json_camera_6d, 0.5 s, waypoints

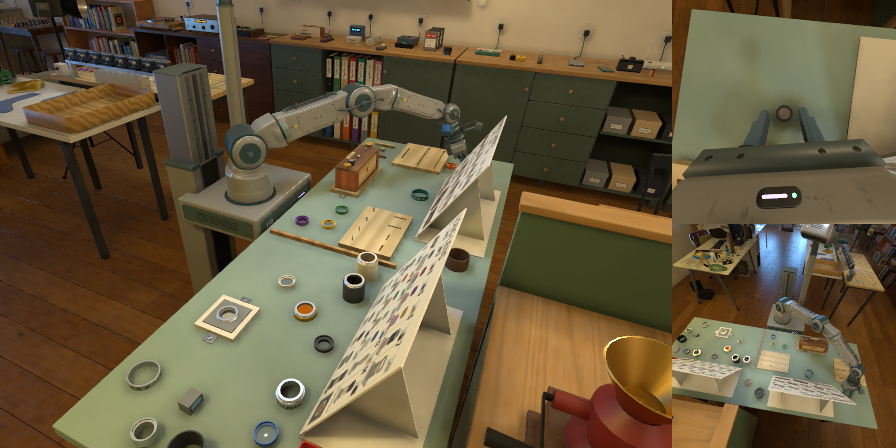R 489 -207 1553, 44 80 40, -21 53 -82, 42. Base. Camera 680, 2 -84 -54
{"arm": {"position": [0.489, -0.207, 1.553], "rotation": [0.872, -0.275, -0.405, -0.215, 0.530, -0.821], "gripper": 0.042}, "base": [0.000, 0.000, 0.000]}

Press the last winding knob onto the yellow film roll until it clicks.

{"arm": {"position": [0.489, -0.207, 1.554], "rotation": [0.872, -0.275, -0.406, -0.215, 0.530, -0.821], "gripper": 0.008}, "base": [0.000, 0.000, 0.000]}
